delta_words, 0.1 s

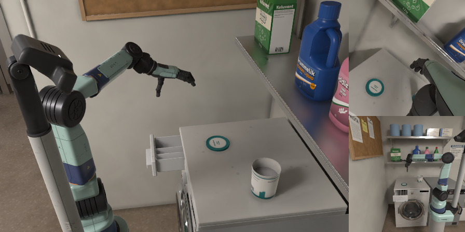R -26 622 1143, 25 97 5, 95 -26 19, 96, tips 15 -25 116, 21 118 116, 4 119 118, -13 120 114, -28 116 93. Camera 1801, -3 55 84, 100 5 0

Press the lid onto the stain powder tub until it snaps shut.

R right 23 down 74 away 8 tipaway 1 tipright 4t500500500i500500500m500500500r500500500l500500500
